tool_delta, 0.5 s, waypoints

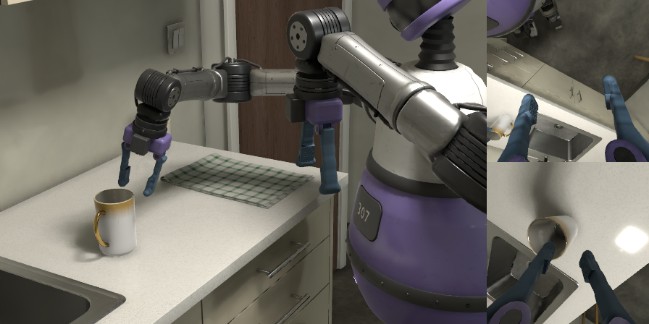R -232 607 1518, -28 96 9, 92 29 -28, 40. L 100 435 1118, 0 100 0, 23 0 -97, 100. Camera 763, -1 35 94, 100 2 0

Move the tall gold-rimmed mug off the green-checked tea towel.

R498503551500500500500 L501501500500500500500
